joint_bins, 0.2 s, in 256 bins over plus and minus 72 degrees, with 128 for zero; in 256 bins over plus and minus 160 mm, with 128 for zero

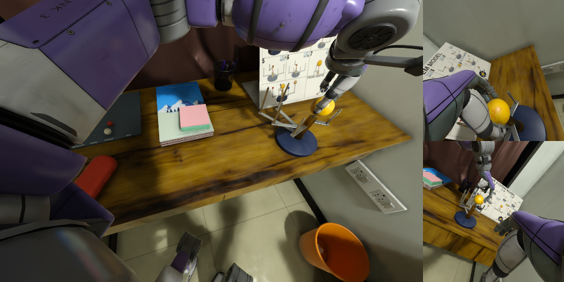R joints 128 111 -83 128 113 -50 -23, 399 -337 200, 21 15 -97, 79 56 26, 96, tips 15 -12 123, 21 106 124, 4 106 125, -13 107 122. L joints 136 16 -95 92 67 -70 65, 584 -69 168, 0 0 -100, -95 30 0, 52, tips 15 -13 124, 24 -80 126, 6 -80 126, -10 -40 61. Torso joints 298. Base. Head 30 55. Camera 182 36 418, 50 29 -82, 50 -87 0

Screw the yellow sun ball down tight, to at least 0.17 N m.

128 128 128 128 128 128 128 255 128 128 128 128 128 128 128 128 128 128 128 128 130 116 126 120 127 105 163 140 128 128 128 128 128 128 128 128 128 128 128 129 128 128 128 128 128 128
